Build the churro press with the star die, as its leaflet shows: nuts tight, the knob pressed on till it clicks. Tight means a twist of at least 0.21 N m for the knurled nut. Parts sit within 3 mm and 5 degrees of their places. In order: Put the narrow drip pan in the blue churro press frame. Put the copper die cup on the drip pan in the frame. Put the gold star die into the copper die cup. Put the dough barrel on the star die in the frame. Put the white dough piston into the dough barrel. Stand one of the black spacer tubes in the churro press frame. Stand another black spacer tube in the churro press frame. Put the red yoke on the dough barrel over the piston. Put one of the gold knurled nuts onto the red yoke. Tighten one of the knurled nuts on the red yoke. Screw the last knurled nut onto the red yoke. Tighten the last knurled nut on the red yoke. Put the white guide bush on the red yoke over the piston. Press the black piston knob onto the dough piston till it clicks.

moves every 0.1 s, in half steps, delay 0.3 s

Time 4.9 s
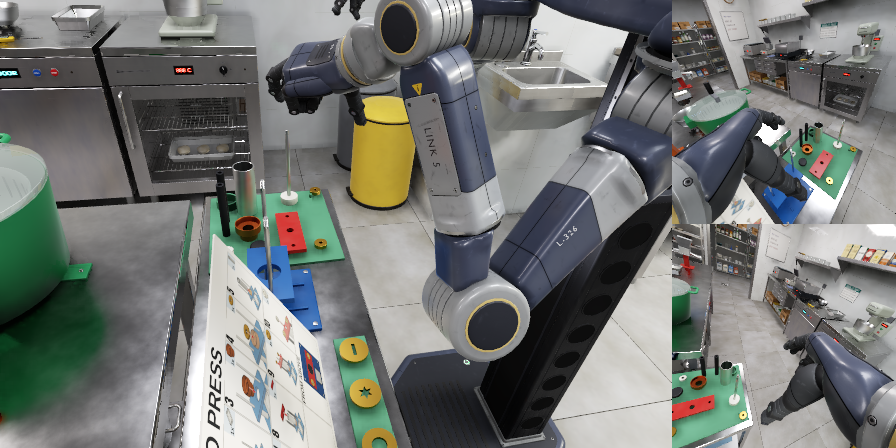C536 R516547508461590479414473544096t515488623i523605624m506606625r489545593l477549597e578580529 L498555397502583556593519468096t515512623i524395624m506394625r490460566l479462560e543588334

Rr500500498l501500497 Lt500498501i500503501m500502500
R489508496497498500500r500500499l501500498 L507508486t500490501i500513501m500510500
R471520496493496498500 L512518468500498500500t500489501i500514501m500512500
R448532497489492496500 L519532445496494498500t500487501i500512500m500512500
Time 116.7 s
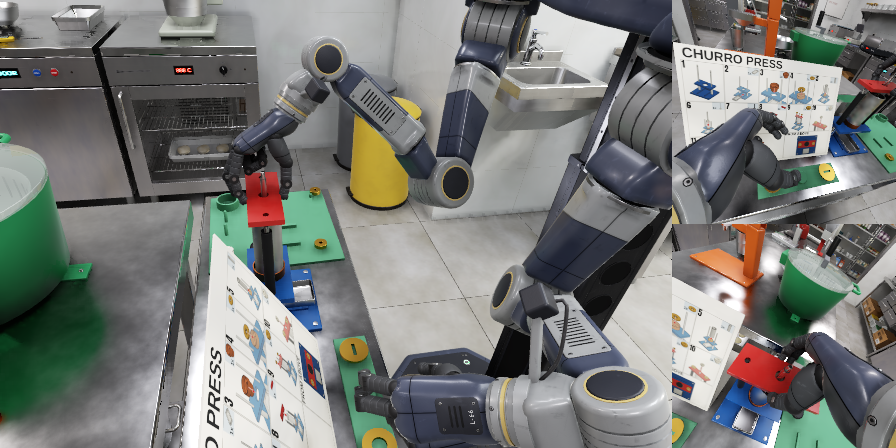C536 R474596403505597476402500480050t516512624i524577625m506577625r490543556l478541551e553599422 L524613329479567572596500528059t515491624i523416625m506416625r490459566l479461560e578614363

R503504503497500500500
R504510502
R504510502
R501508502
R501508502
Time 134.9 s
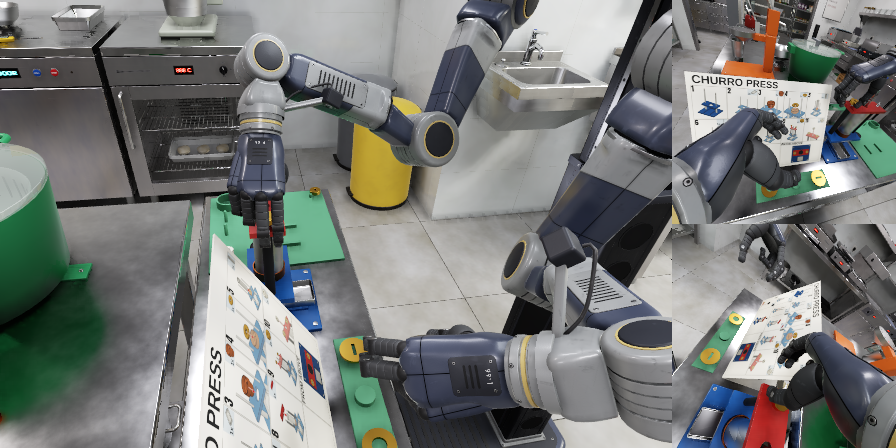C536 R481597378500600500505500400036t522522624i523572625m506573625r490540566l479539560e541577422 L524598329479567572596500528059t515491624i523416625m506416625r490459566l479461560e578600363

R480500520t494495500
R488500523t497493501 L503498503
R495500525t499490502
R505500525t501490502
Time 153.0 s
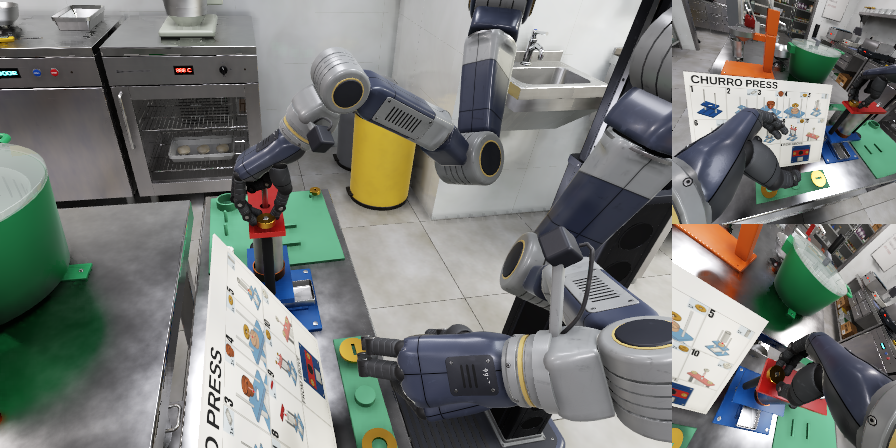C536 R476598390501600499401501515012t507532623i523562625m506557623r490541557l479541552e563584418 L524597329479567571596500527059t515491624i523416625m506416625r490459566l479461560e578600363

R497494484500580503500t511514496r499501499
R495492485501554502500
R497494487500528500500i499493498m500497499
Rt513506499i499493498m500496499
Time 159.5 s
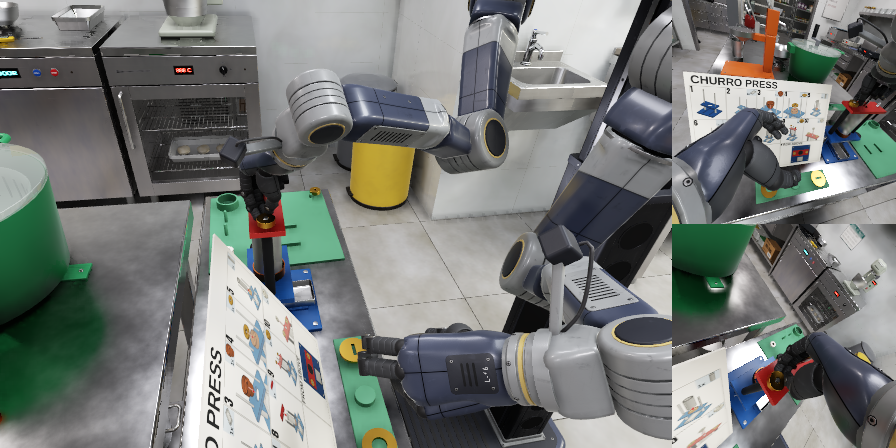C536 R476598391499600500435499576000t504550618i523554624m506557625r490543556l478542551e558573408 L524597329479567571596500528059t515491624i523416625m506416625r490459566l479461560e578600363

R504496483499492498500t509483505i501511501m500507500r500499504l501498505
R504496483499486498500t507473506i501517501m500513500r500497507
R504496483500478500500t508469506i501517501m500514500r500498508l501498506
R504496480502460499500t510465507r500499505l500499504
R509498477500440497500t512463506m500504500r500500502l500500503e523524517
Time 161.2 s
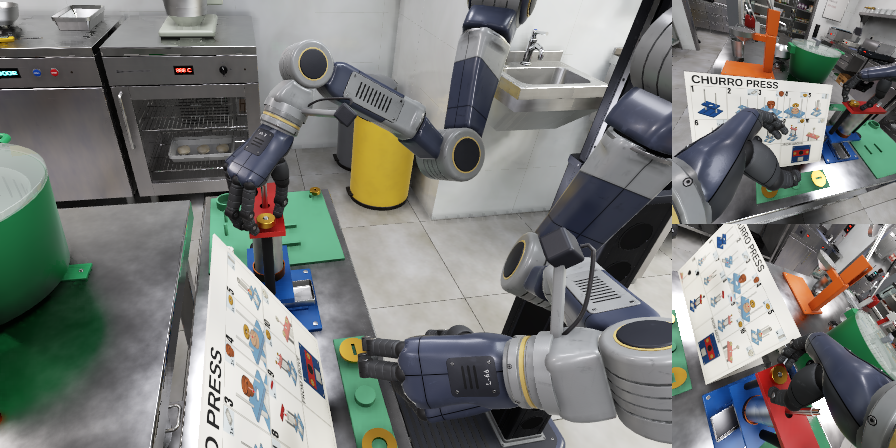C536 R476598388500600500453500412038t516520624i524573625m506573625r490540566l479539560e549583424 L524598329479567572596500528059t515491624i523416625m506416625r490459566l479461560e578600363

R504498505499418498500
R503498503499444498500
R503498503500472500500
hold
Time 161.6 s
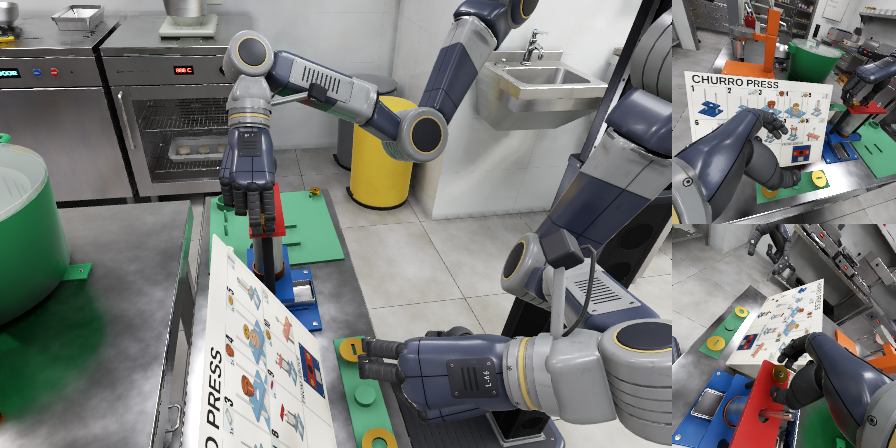C536 R477598387500600500527500404037t515521625i524573625m506573625r490540566l479539560e534574425 L524598329479567572596500528059t515491624i523416625m506416625r490459566l479461560e578600363

hold
Rt500504500i500496500m500496500
Rt500505500i500495500m500495500
Rt500505500
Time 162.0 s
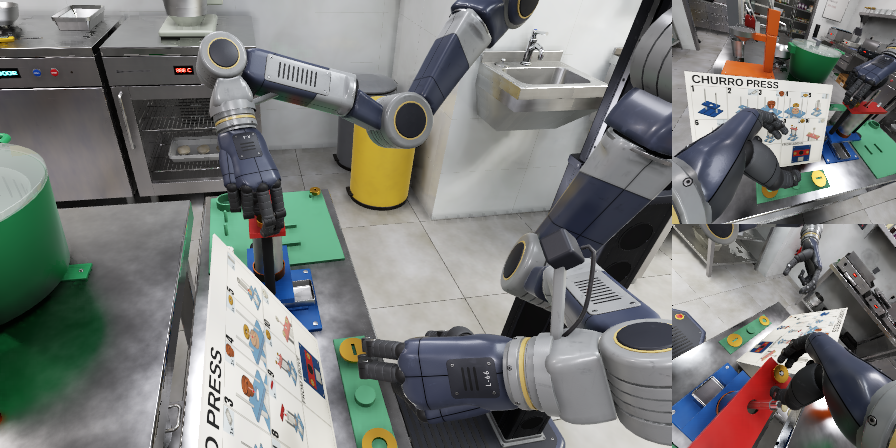C536 R477598388500600500544500410037t515521625i524573625m506573625r490540566l479539560e531571426 L524598329479567572596500528059t515491624i523416625m506416625r490459566l479461560e578600363

R501498502500502500500t500505500i500495500m500495500
Rt500505500i500495500m500495500
R503498503500502500500t500505500i500495500m500495500
R503500503500506500500t500500499i499500500m500495500
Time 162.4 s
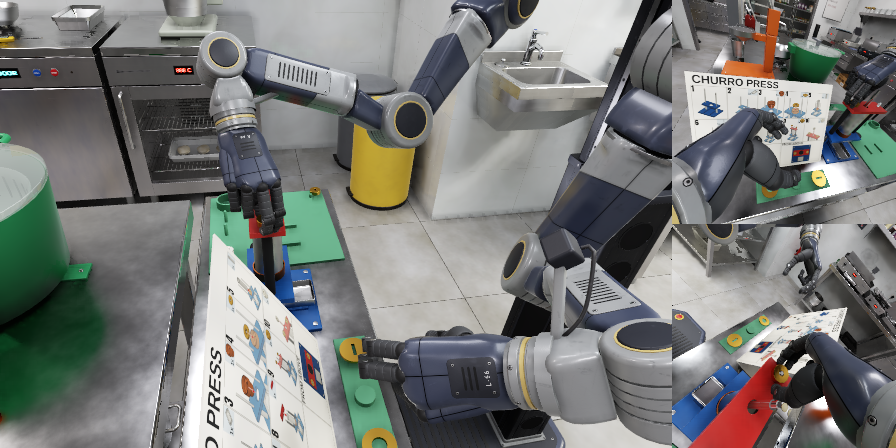C536 R477598388500600500544500410027t515525625i524568625m506568625r490540566l479539560e531571426 L524598329479567572596500528059t515491624i523416625m506416625r490459566l479461560e578600363

R503500503500510500500t501507498i499496499m500497499
R503500503500520500500t502520494i498490497m500492496r500500498l500500498
R503500503500536500500t504530489i498485495m499488494r500500497l501500497
R501498502498566501500t504524492i498488496m499490495
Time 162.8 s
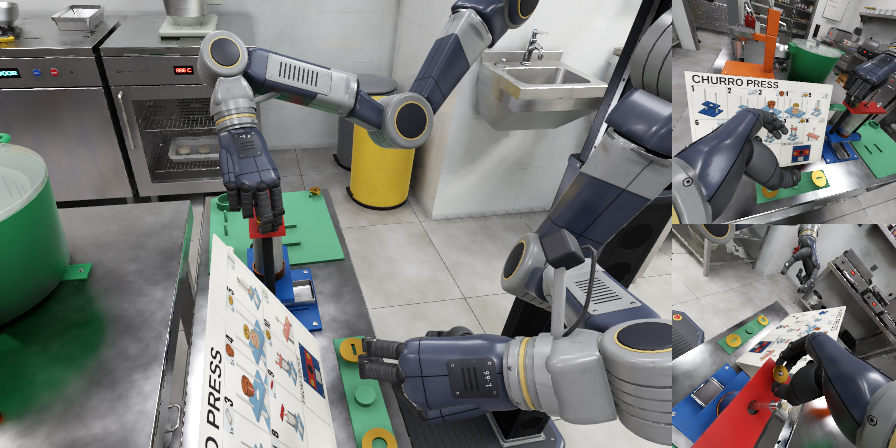C536 R477598387500600500541500409023t514527625i524566626m506564626r490540566l479539560e532572425 L524598329479567572596500528059t515491624i523416625m506416625r490459566l479461560e578600363

R500498500498588501500t507526491i498488496m499488495r500500497l501501497e566542491
R498498501498578501500t511528490i498487496m499486494r500500497
R498498501500556500500t514531488i497485495m500486494l500500498
R497498500501530502500t517530488r500500497l500500498
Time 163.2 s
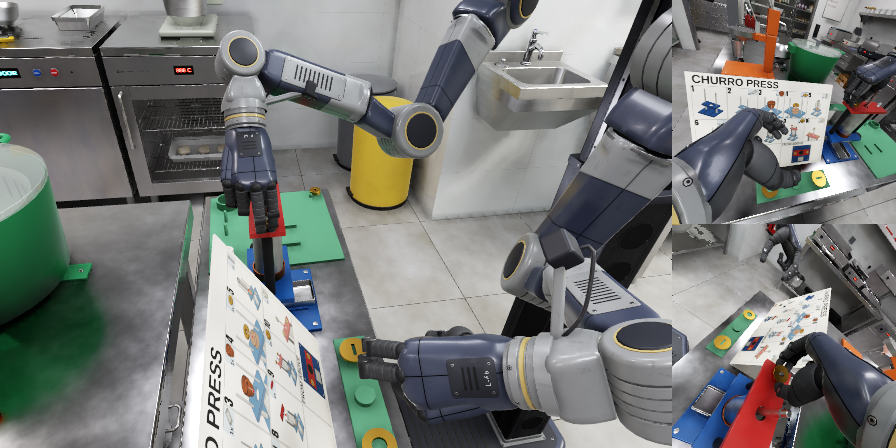C536 R477598388500600500504500400019t508530623i524564625m506564625r490540563l479539557e542579424 L524598329479567572596500528059t515491624i523416625m506416625r490459566l479461560e578600363

Rt517531488i496481494m500487495l500500498
R507496499500502500500i496481493m499489495r500501497l500501498
hold
Rt517530487i495480493l500501498
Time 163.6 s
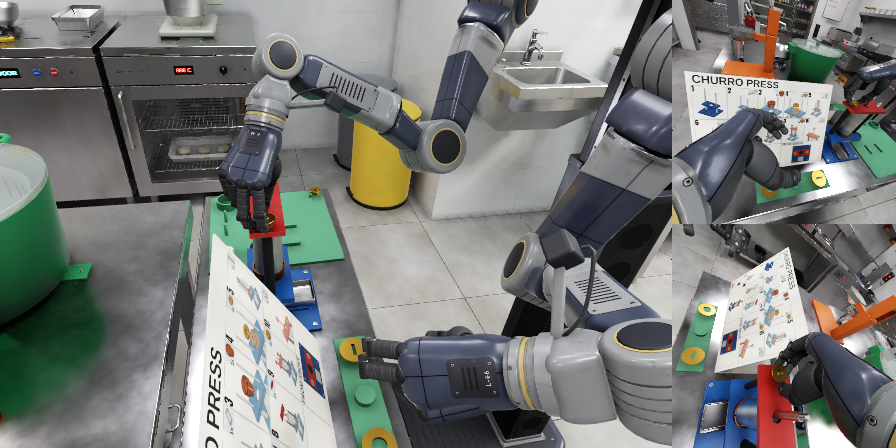C536 R476598388500600500469500405014t508533623i525564625m506559623r490540560l479540554e547582424 L524598329480567572596500528059t515491624i523416625m506416625r490459566l479461560e578599363

R507498499500502500500t518530487r499501498
R507498499500518500500
R509498498500534500500t518530487i496479492m500492497r499501499l500501499
R509498495500542500500t509530487i497480493m500492497r500502499
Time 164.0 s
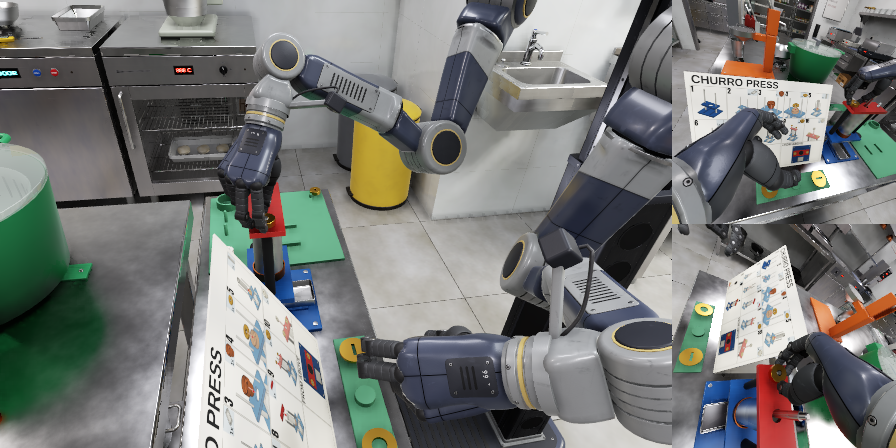C536 R476598388500600500468500405013t508533623i525564626m505558623r491541558l479541552e547583424 L524598329479567572596500528059t515491624i523416625m506416625r490459566l479461560e578599363

R509498495500542500500
R509498495502526499500
R510498497502508499500t514524490i496480493m500492497e508498491
hold
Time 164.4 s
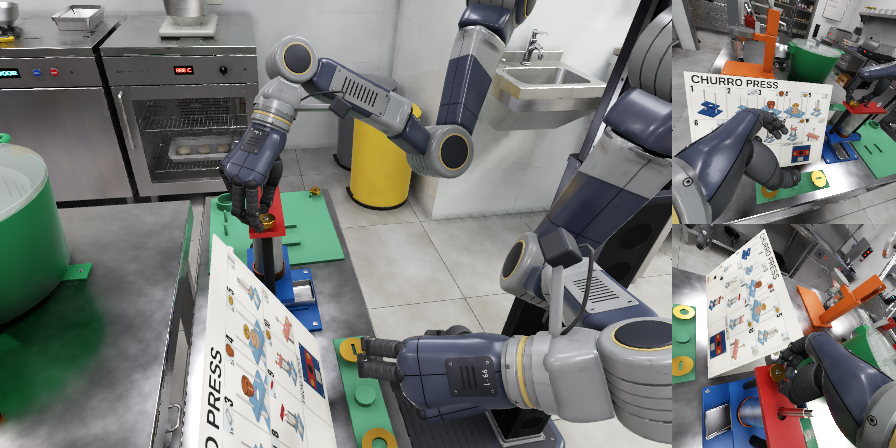C536 R475598388500600499445499417005t505538621i525564626m505553622r490542556l478542551e553585424 L524598329480567571596500528059t515491624i523416625m506416625r490459566l479461560e578600363

hold
Rt513520492i496482494
Rt512510497i497487496m500499499r500499502l500499501
R513498494502490499500t510490503i499500499m501512502r500498507l501499503
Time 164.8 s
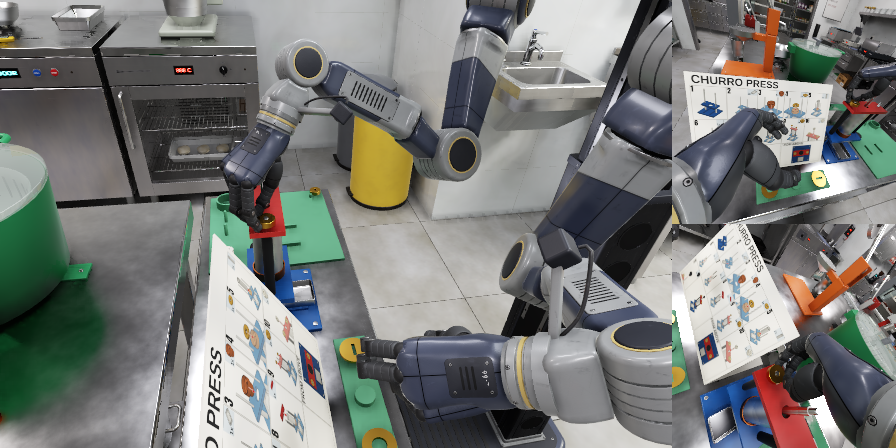C536 R475598389500600499438499422000t504545620i525563626m505551622r490543556l478542551e554585424 L524598329480567571596500528059t515491624i523416625m506416625r490459566l479461560e578600363

R512498495502484499500t508477504i500509499m501521503r500498506l501498507
R512498495502476499500t510475504i500510499m501520503l500498504
R512498495500472500500t513477503i499510499r500500502l500499502
R506498498500480500500t510487501i499504500r500500502l500500502
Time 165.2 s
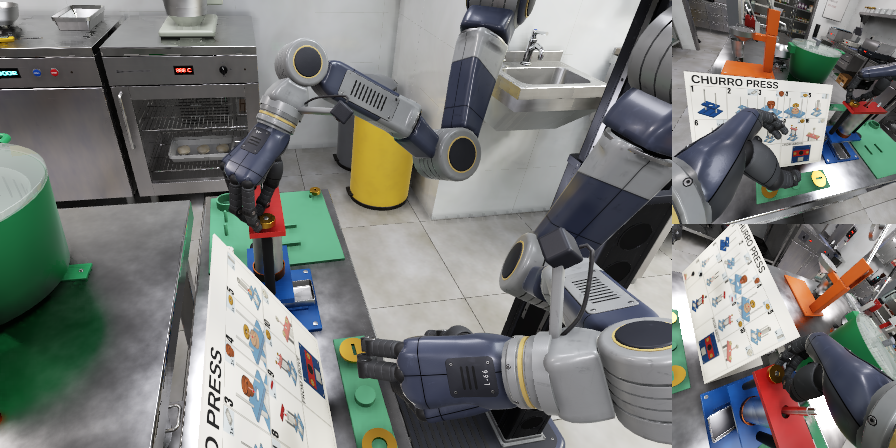C536 R475598388500600500441500419010t505538621i524565626m506561624r490541561l479541554e553585424 L524598329479567571596500528059t515491624i523416625m506416625r490459566l479461560e578600363

R501500502500492500500t502498500i499500500
Rt499503500r500500502
Rt497505500r500500502l500500501
hold
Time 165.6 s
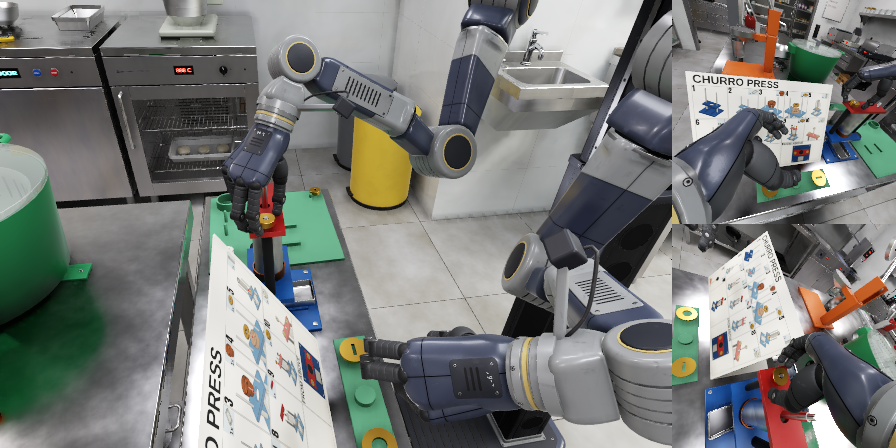C536 R477597387500600500453500412042t518516624i523574625m506573625r490540564l478540558e551584424 L524598328479567572596500528059t515491624i523416625m506416625r490459566l479461560e578600363

hold
Rt500504500i500496500m500495500r500500501l501499501
R504498502500502500500t500504500
Rt500504500i500496500m500495500
R503500503t500504500i500496500m500495500
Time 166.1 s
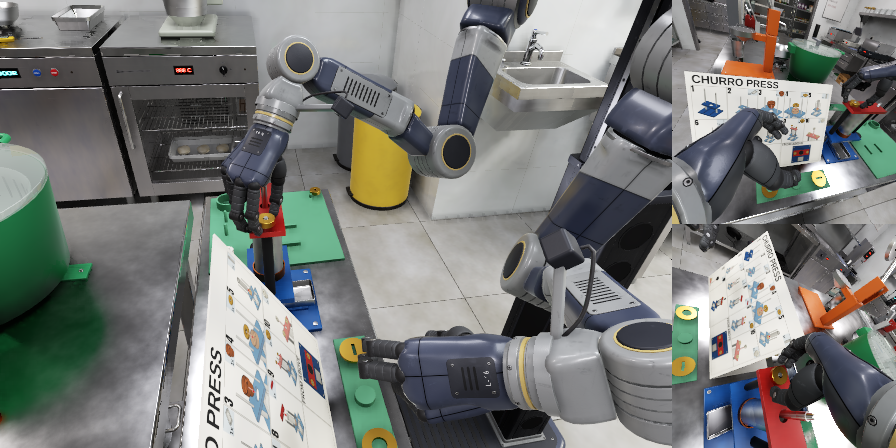C536 R477598388500600500453500412037t515521624i523573625m506573625r490540565l478540559e551584424 L524598329479567572596500528059t515491624i523416625m506416625r490459566l479461560e578600363

R503500503500502500500t500499500i500496500m500495500
Ri500496500m500495500
R501498502500506500500i500496500m500495500
R501498502500510500500i500496500m500499500
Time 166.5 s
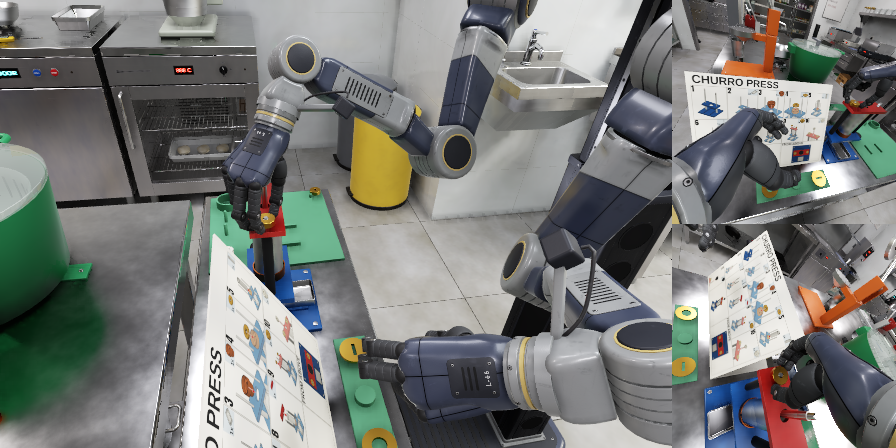C536 R477598388500600500452500412028t515524624i523568625m506567625r490540566l479539560e551584424 L524598329479567572596500528059t515491624i523416625m506416625r490459566l479461560e578600363

R503498503500520500500i500498500m500501500
R503498503500534500500t501513497i499496498m500494497r500500499l500500499
R501498504500556500500t502525493i499490497m499488495r500500497l500500497
R501500504500570500500t502521494i499492497m499489495l501500497
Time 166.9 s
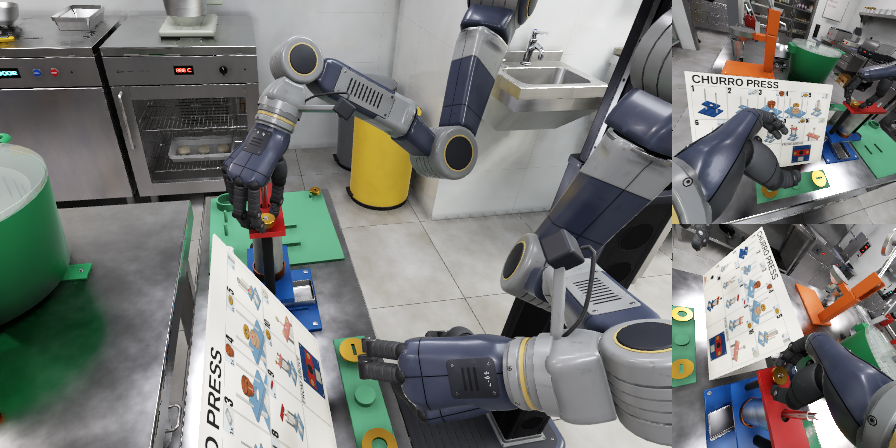C536 R477597387500600500446500416026t515522624i524564625m506563626r490540566l479539560e553585424 L524598329479567572596500528059t515491624i523416625m506416625r490459566l479461560e578600363

R501498504500564503500t504520494i499491497m499488495r500500497e533502490
R498498504500550503500t507522493i497490496m500487494r500500497l501501497
R500498503500528500500t509525492i497487496m500486494
Rt509528490i497486495r500500497
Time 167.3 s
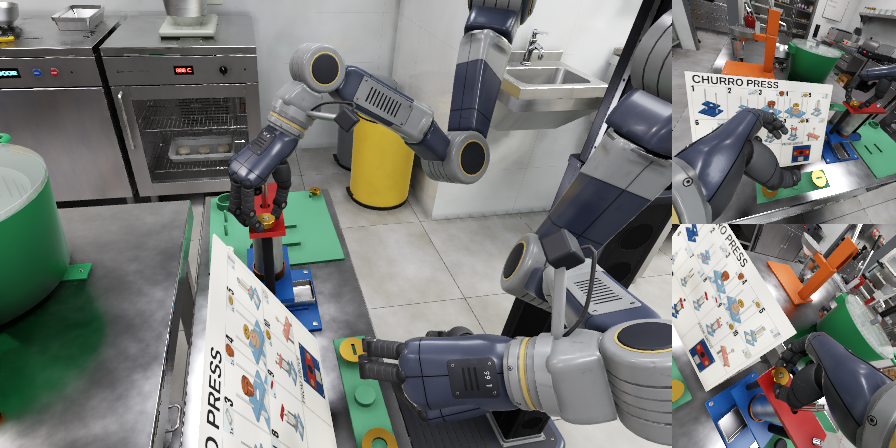C536 R477598387501600500416500445020t511527623i525562625m505562625r490540564l479539557e560587423 L524598329479567572596500528059t515491624i523416625m506416625r490459566l479461560e578600363

Rt510530489i498485495m499487494r500500497l500500498
Rl500500498
Rt508523493i498489496m500490496
Rt503508499i498496499m501497499r500500501l500500501
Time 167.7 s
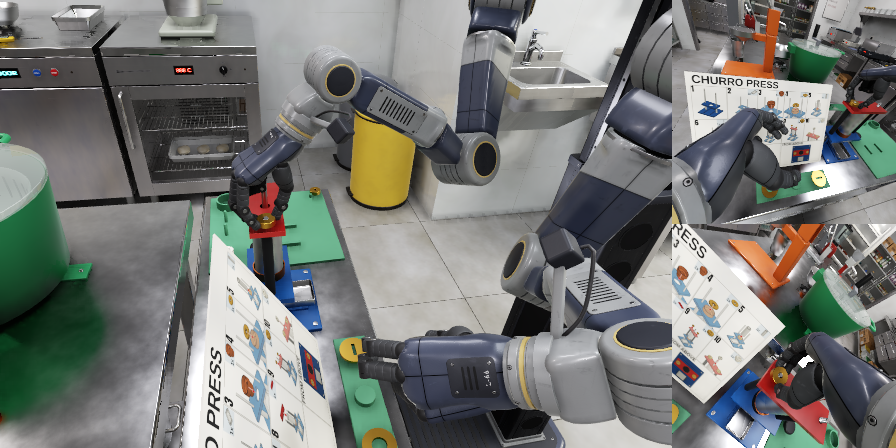C536 R477598388500600500408500461018t510527623i524562625m506560624r490540560l479540554e562587422 L524598329480567572596500528059t515491624i523416625m506416625r490459566l479461560e578600363

Rt500499500i499501500m501501500
R503498500t500498500i500502500m500502500
Rt501497500i500503500m500503500
Rt501496500i500504500m500504500
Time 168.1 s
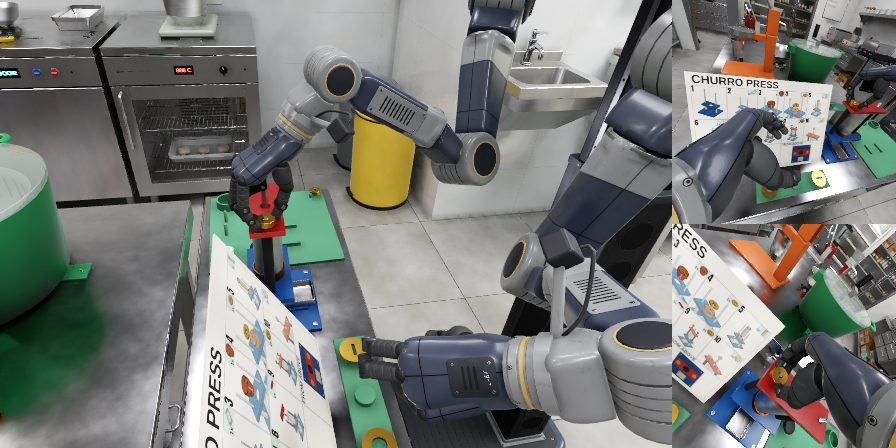C536 R477598388500600500408500461020t510527624i524562625m506560625r491540559l479540553e562587422 L524598329479567572596500528059t515491624i523416625m506416625r490459566l479461560e578600363

Rt503493500i500507500m500511500r500500502l500500502
Rt503496500i500507500l500500503
Rt503499500m500506500l500500503
Rt502501501r500500502l500500503
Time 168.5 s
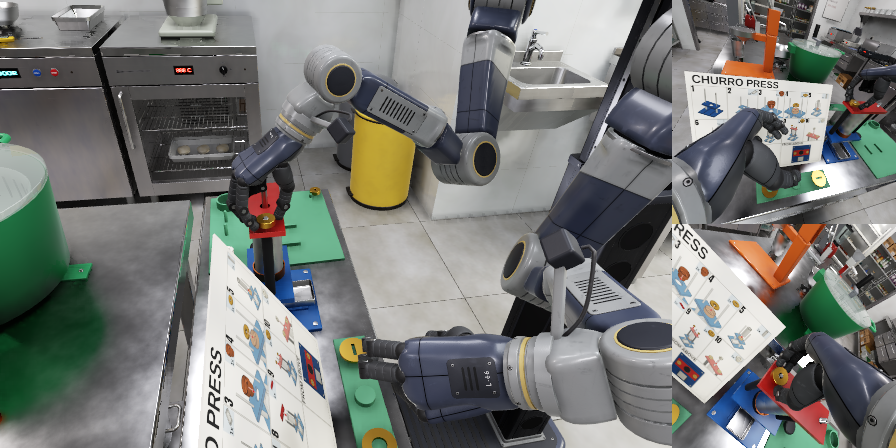C536 R477597388500600500408500461030t511522624i524567625m506566625r491540560l479540554e562586422 L524598329479567572596500528059t515491624i523416625m506416625r490459566l479461560e578600363

Rt502501501
Rr500500502
Rr500500502l500500501
hold
Rr499500502
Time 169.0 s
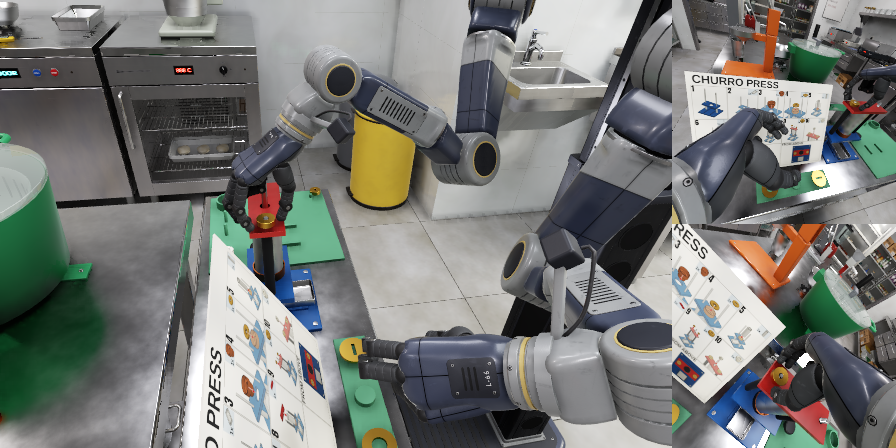C536 R477598388500600500408500461037t515521625i524572625m506573625r491540565l478540559e562586422 L524598329479567572596500528059t515491624i523416625m506416625r490459566l479461560e578600363

Rt500505500i500497501m500497501
Rt500506500m500496501
R503500503500502500500i500496500m500496500
Rt500500499i500494500m500494500
Rt500499500i500493500m500494500
R500498503t500499500
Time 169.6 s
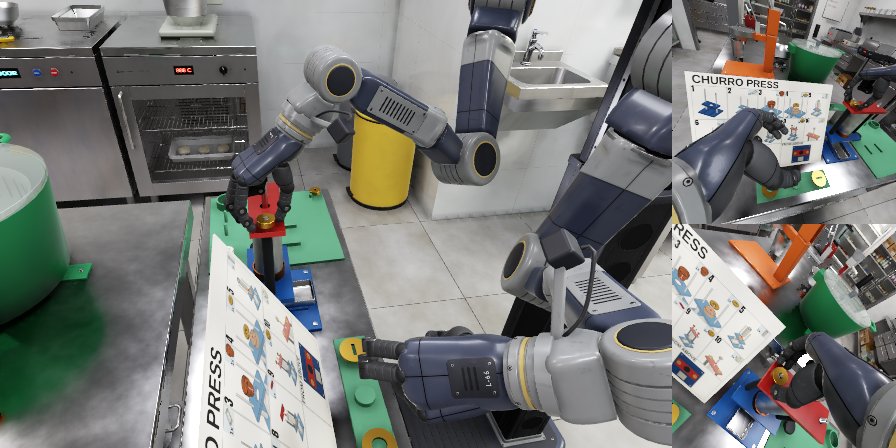C536 R477598388500600500408500461030t515524625i524570626m506569626r490540566l478540559e562587422 L524598329479567572596500528059t515491624i523416625m506416625r490459566l479461560e578600363

Ri500494500m500494500
Ri500498500m500494500
Rm500494500
R503500503500502500500t501509498i499494498m500497498
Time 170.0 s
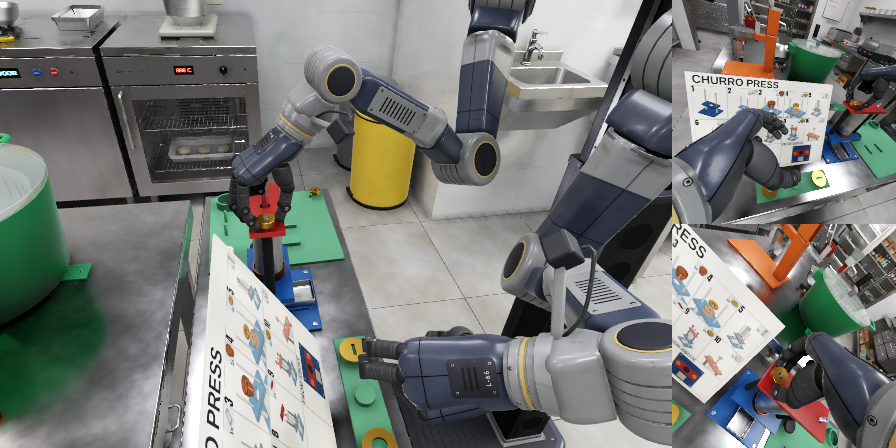C536 R477598388500600500408500462025t515523625i524563626m506563626r490540566l478540559e562586422 L524598329479567572596500528059t515491624i523416625m506416625r490459566l479461560e578600363

R505500503500504500500t502522494i498488496m500492495r500501498l501500498
R505498503500510500500t503533489i497483494m499486492r500500497
R503498503500516500500t504530489l501500497
R503498503500520500500t505532488i496481493m499484492r500500497
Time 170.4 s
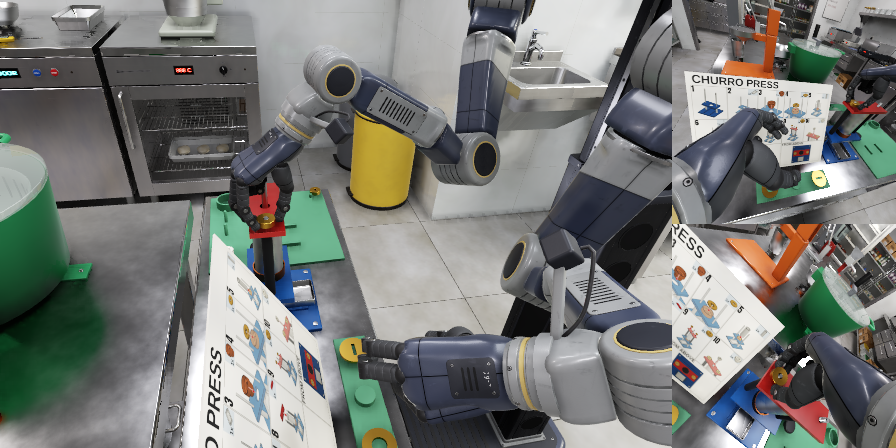C536 R477598388500600500407500463021t514525624i524562626m506561626r490540566l478540559e562587422 L524598329479567572596500528059t515491624i523416625m506416625r490459566l479461560e578600363

R503498503500522500500r500500497l501500498
R501498504500522500500l500500498
R501498504500522500500t509531488r500500497l500500498
hold
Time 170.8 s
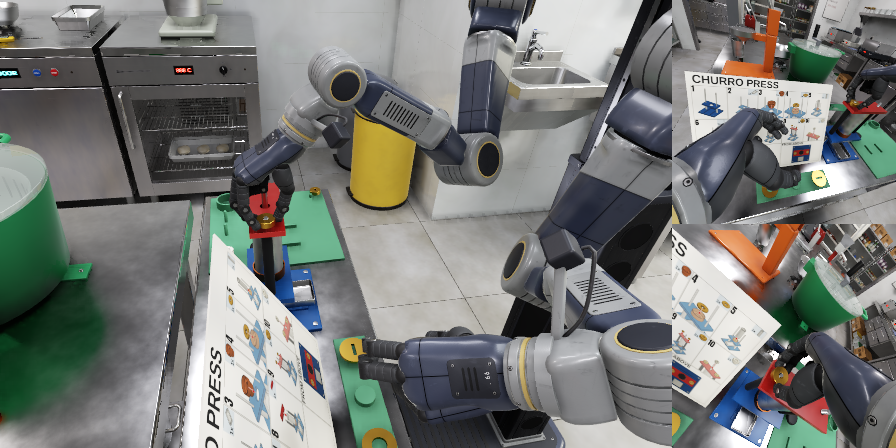C536 R477598388500600500403500476019t511527624i524561626m506561625r490540562l479540556e563586421 L524598329479567572596500528059t515491624i523416625m506416625r490459566l479461560e578600363

Rt512532488i497483493r500501497l500501498
R502498506500502500500
hold
R501498504500504500500t513532487m499483491r500501498l500501498
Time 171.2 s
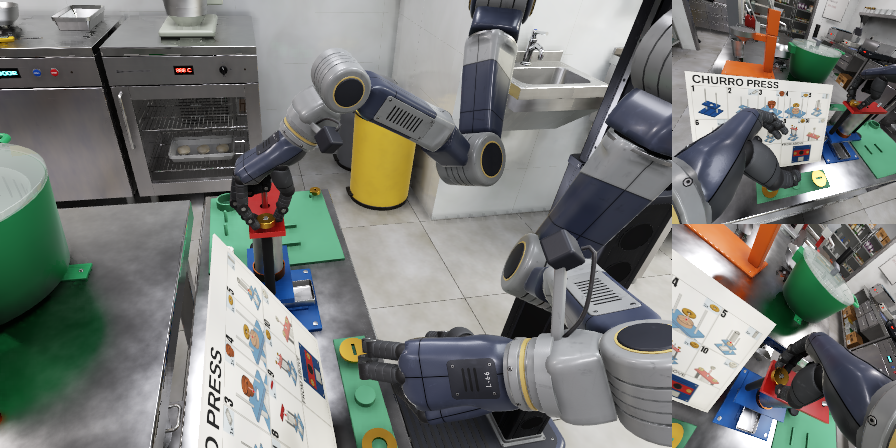C536 R477598388500600500401500485019t509527624i524560626m506561625r490540559l478540553e563586420 L524598329479567572596500528059t515491624i523416625m506416625r490459566l479461560e578600363

R501498504500508500500
R502498506501514502500
R501498504501518502500t515533487r500502499
R501496504500516500500
R502496506500510500500
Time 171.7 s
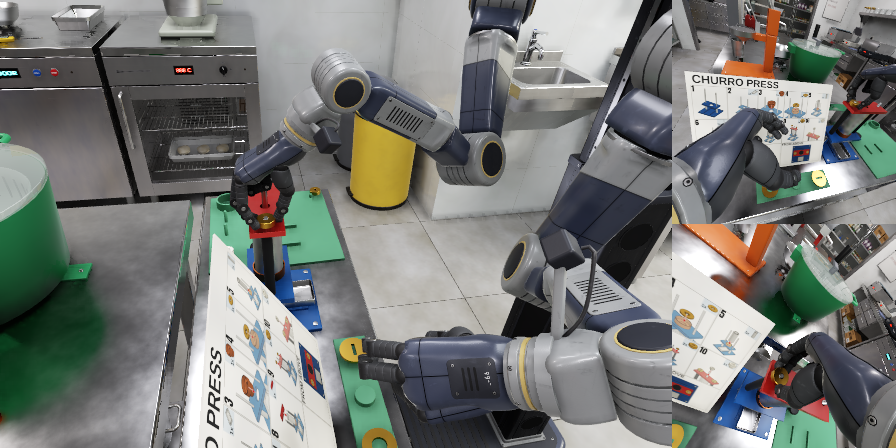C536 R477598388500600500401500489019t509527624i525560626m506562625r490541556l478542551e564585420 L524598329479567572596500528059t515491624i523416625m506416625r490459566l479461560e578600363

R501498504500506500500
Rt517533487i496483493m499482491
hold
R501496504500504500500
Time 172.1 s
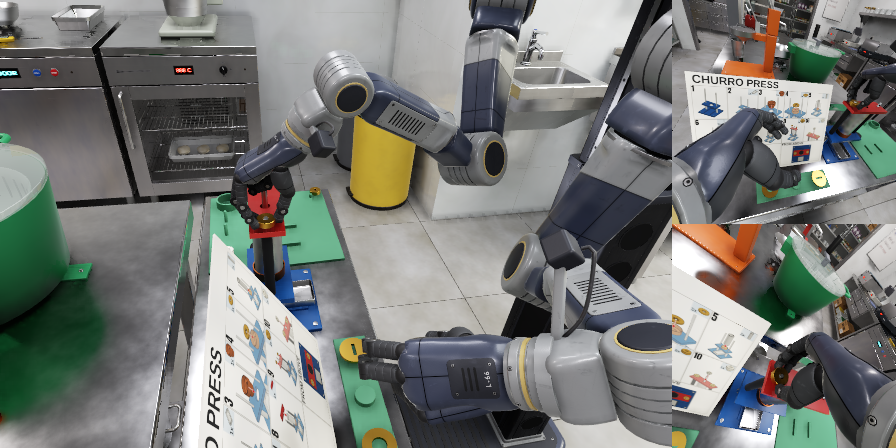C536 R477598388500600500400500497019t509527624i525560625m507562625r490543556l478542551e564585419 L524598329479567572596500528059t515491624i523416625m506416625r490459566l479461560e578600363

R503496503500514500500t518533487
R503498503500524500500
R503496503500528500500t519534486m496481490
R503496503498528501500
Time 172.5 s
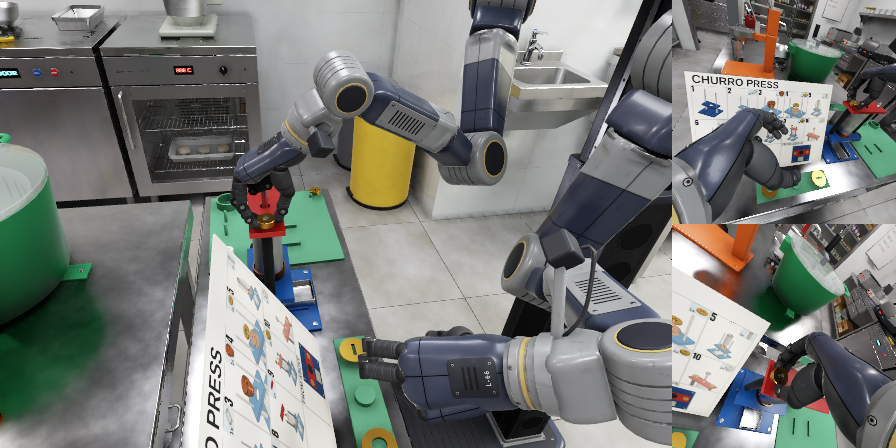C536 R477598388500600500400500499019t510526624i525560625m509561625r490543556l478542551e564585419 L524598329479567572596500528059t515491624i523416625m506416625r490459566l479461560e578600363

R503496503498518501500
R503496500500508500500t519534485i495480491m502490495
R500498500m503493497
hold
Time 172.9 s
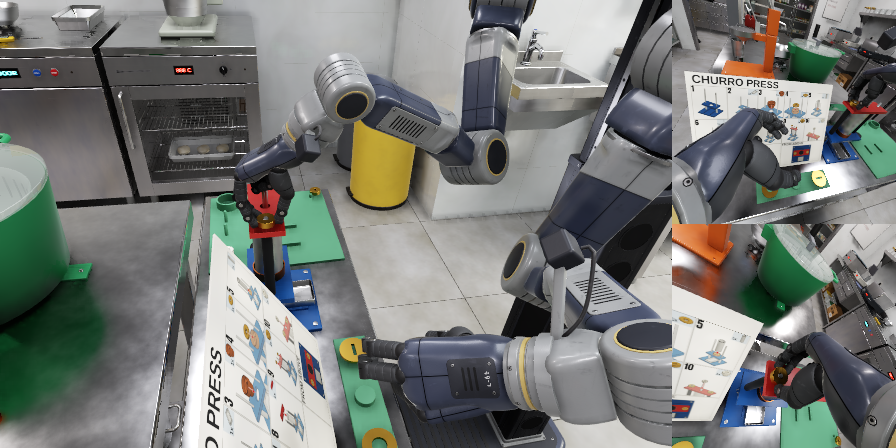C536 R477598388500600500402500517017t511527624i525561626m503556623r490543556l478542551e564583417 L524598329479567572596500528059t515491624i523416625m506416625r490459566l479461560e578600363

R500498500498504501500m501490496
R499498498498516501500e501488486
R500498500500528500500t507532487i495478491m500488494
R500498500500532500500
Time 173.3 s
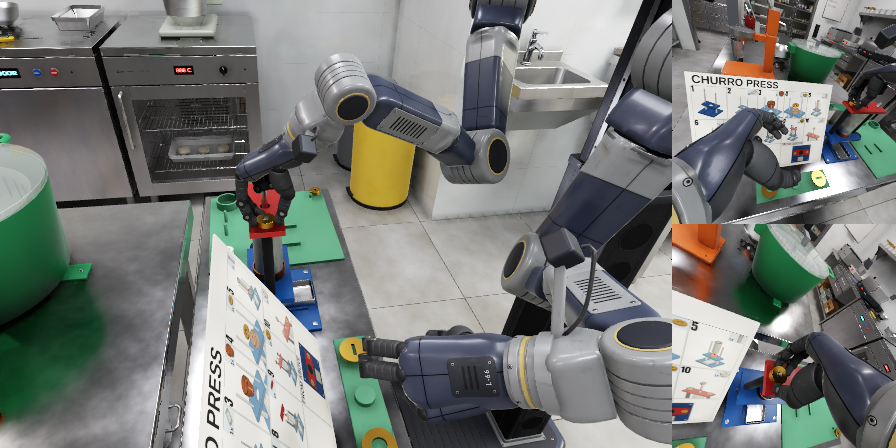C536 R477598389500600500402500519018t514527624i526562626m505558624r490543556l478542551e564583417 L524598329479567572596500528059t515491624i523416625m506416625r490459566l479461560e578600363

R498498501500532500500
R500498503500520500500
R500498503
R500498503500504500500
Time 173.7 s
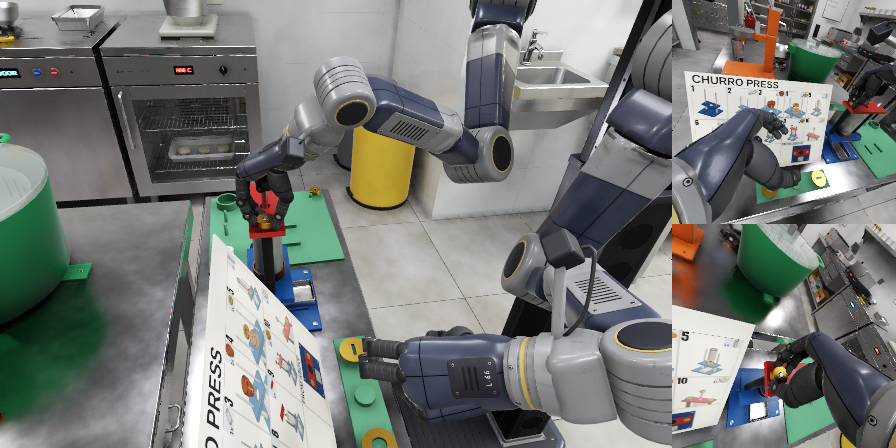C536 R477598388500600500407500536018t519527624i527560625m504559625r490543556l478542551e563580413 L524598329479567572596500528059t515491624i523416625m506416625r490459566l479461560e578600363

Rt509532487m501486493
hold
R500498503498504501500
R500498503498518501500
